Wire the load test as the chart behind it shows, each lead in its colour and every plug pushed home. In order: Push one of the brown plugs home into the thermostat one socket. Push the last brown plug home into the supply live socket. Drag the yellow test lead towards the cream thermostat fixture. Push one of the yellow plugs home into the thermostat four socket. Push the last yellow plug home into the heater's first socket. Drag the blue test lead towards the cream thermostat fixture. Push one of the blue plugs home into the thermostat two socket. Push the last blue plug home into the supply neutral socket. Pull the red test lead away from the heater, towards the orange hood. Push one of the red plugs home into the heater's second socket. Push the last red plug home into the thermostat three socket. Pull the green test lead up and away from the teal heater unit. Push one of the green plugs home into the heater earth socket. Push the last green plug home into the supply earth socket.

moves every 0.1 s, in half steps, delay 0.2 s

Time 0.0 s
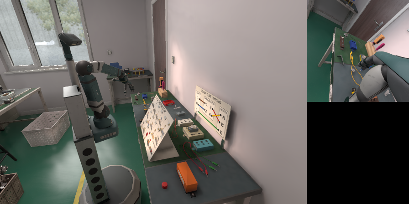C523 R434615576500600500542500591096t515488623i521606624m504606625e391536471

hold
Rm500498500
Ri498500500m500481499
Ri496500500m500456485
Ri495500500m501444462
Ri496500500m502457456
Rm502480467
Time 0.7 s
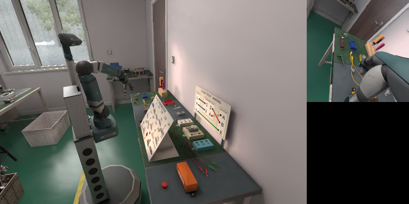C523 R434615576500600500542500591087t515488623i519605624m504575619e391536471

hold
Rm501498493
Rm500500495
R500498500
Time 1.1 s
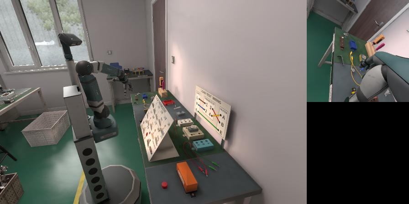C523 R434615576500600500542500591071t515488623i516605624m506544579e391536471

R500490500e500490500
R500480500e500480500
R500472500e500470500
R500466500e500464500
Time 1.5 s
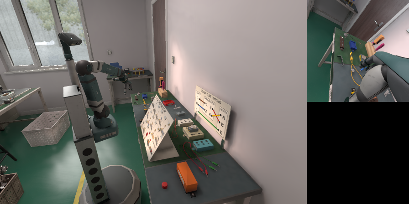C523 R434613576500600500542500591072t515488623i516605624m506544574e391536471

R500456500e500460500
R500448500e499458496
R500448500e499458496
R500456500e500458498
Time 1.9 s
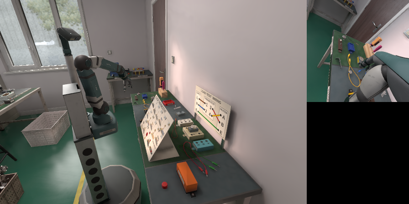C523 R434605576500600500542500591072t515488623i516605624m506544574e391529471

R500460500e500458500
R500460500e500458500
R500458500e500458500
R500460500e500458500
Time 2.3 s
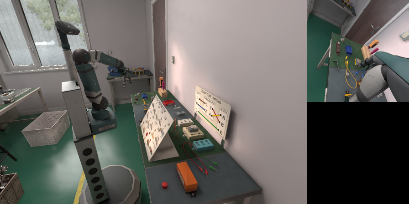C523 R434596576500600500542500591072t515488623i516605624m506544574e391520470

R500458500e500458500
R500460500e500458500
R500458500e500458500
R502458500e500458500
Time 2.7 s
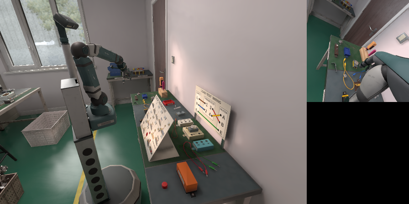C523 R434586576500600500542500591072t515488623i516605624m506544574e391510470

R502456500e500458498
R500460498e500458500
R500460500e500458500
R500458500e500458500
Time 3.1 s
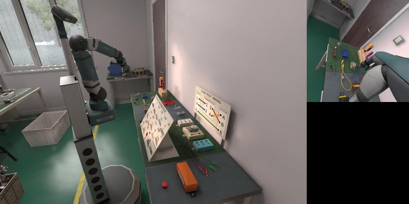C523 R435577576500600500542500591072t515488623i516605624m506544574e391501470

R500456500e500458500
R500458500e500458500
R500460500e500458500
R500460500e500458500
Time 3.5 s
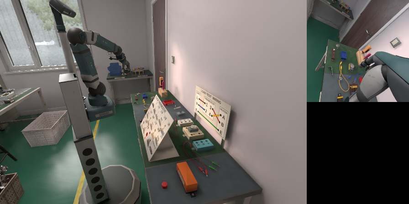C523 R434568576500600500542500591072t515488623i516605624m506544574e391492470

R500458500e500458500
R500458500e500458500
R500458500e500458500
R500462500e500458500
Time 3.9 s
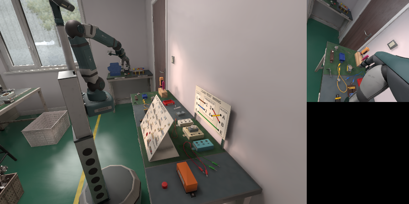C523 R434559576500600500542500591072t515488623i516605624m506544574e391483470

R500468500e500458502
R500476500e501464504
R500484500e500478502
hold
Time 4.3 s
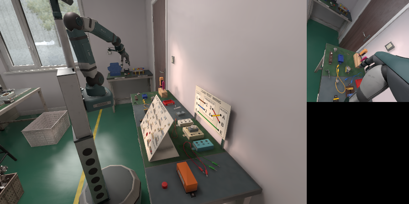C523 R434551576500600500542500591072t515488623i516605624m506544574e391474471

hold
R504500499500502500500t500501501i500498501
R516500496500508502500t500512502i500484500
R533500492499516506500
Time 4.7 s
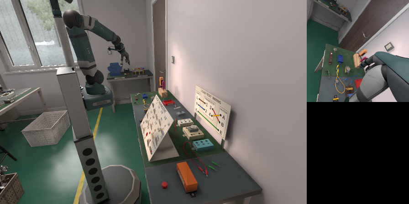C523 R434550576499600500542500591072t515488623i516605624m506544574e391471471

R558504486498530511500t500514501
R583506479499542515500i500489486
R605510467500552516500i500488483
R623512453500560518500t500501497i501490485
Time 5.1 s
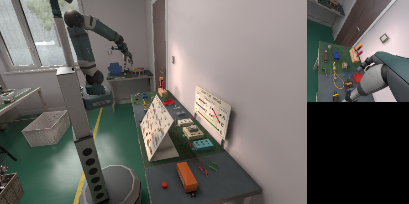C523 R443551574494600500556503582049t515502627i516589624m506544574e391471474

R628514440501564520500t500505493i501491494
R625514430502564518500t501510485i501495499
R621514420504564518500t500511484i500495500
R617514411504564516500t500510488i500497500
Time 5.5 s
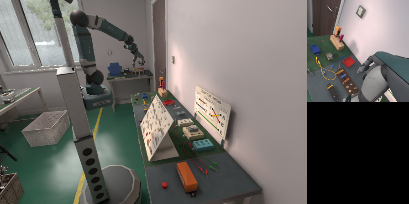C523 R467553565480598507585514551037t516507622i516574608m506544574e395470483

R611516404504562516500t500509494i500497500
R604518398505560513500t500502500i501497499
R595518389505560513500t501507498i502490496m500500498
R588518383505560513500t501502499i500499500m500499500
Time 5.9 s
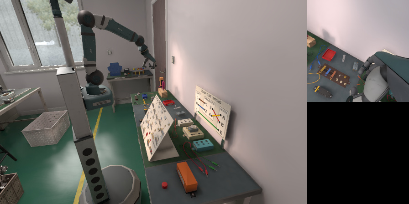C523 R489557548474594521597525508022t516520607i517570608m506544574e402470489

R581518379507558513500t500503499i499502501m500500501
R572520376507558511500t500501500m500500501
R562520371507558511500
R556520368507556511500
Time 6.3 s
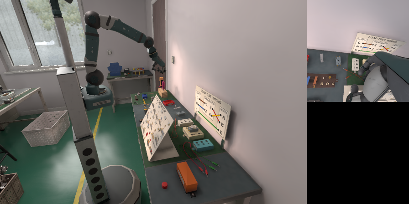C523 R507560526477591536588535468017t517523606i517568607m506543574e411471490

R547522366506556509500
R539522366506554509500
R526518383506546507500
R517516406503536505500
